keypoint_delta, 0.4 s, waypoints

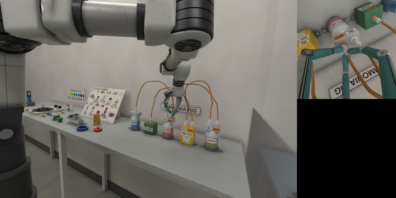R 150 195 816, -2 87 49, -17 -48 86, 8, tips 0 -15 200, 7 4 195, -8 2 195. Base. Camera 358, 0 14 99, 100 -3 0

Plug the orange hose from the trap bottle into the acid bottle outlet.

R501524494498496505501505490t500497499i485494495m515497495
